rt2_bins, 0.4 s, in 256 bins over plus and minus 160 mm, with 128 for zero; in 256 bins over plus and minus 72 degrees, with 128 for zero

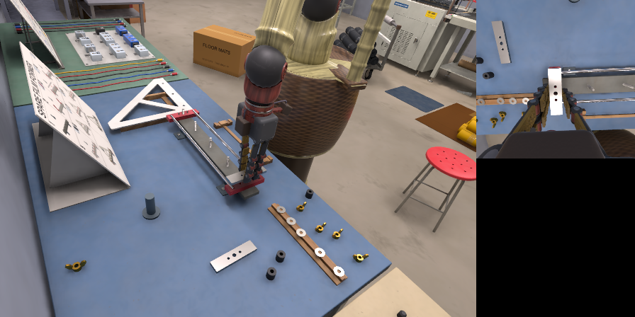R 404 368 99, 0 0 -100, 19 -98 1, 27. Base. Camera 702 879 605, -36 -69 -63, -92 38 11

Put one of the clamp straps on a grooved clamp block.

0 128 128 121 128 128 128 220 128 128 128
